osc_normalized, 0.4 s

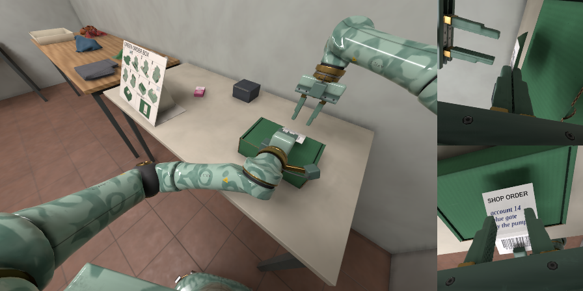R 628 -170 172, -23 13 -96, -45 -89 -2, 36. L 547 -126 155, 87 -45 -21, -19 8 -98, 0. Base. Head 12 48. Camera 199 16 466, 65 14 -74, 21 -98 0

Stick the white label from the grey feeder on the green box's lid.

[0.005, 0.005, -0.264, 0.000, 0.002, -0.007, 0.35, -0.030, 0.020, -0.209, -0.001, 0.000, -0.014, 1.00, 0.000, 0.000, 0.000, 0.000, 0.000]
